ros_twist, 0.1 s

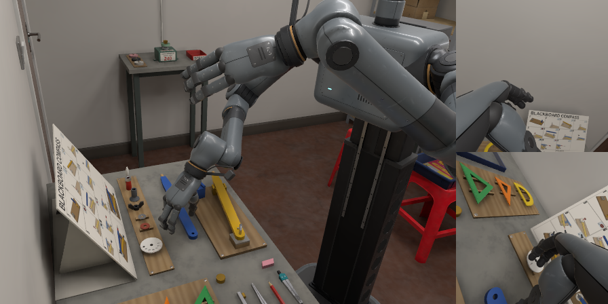R 558 -195 73, -2 -14 -99, 98 18 -4, 70, tips 17 4 124, 28 90 125, 6 90 125, -13 41 66. L 612 0 558, -10 -76 -64, -99 12 2, 96, tips 17 13 122, 29 -106 124, 6 -107 125, -18 -107 121. Camera 1057 527 791, -59 -64 -49, -76 65 6

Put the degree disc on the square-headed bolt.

right_twist: {linear: {x: 0.187, y: -0.020, z: 0.007}, angular: {x: 0.19, y: 0.11, z: 1.15}}
right_gripper: {position: 0.070}
right_thumb: {thumb_x: 0.000, thumb_y: 0.000, thumb_z: 0.000}
right_index: {index_x: 0.000, index_y: 0.000, index_z: 0.000}
right_middle: {middle_x: 0.000, middle_y: 0.000, middle_z: 0.000}
right_ring: {ring_x: 0.000, ring_y: 0.000, ring_z: 0.000}
left_twist: {linear: {x: 0.000, y: 0.000, z: 0.000}, angular: {x: 0.00, y: 0.00, z: 0.00}}
left_gripper: {position: 0.096}
left_thumb: {thumb_x: 0.000, thumb_y: 0.000, thumb_z: 0.000}
left_index: {index_x: 0.000, index_y: 0.000, index_z: 0.000}
left_middle: {middle_x: 0.000, middle_y: 0.000, middle_z: 0.000}
left_ring: {ring_x: 0.000, ring_y: 0.000, ring_z: 0.000}
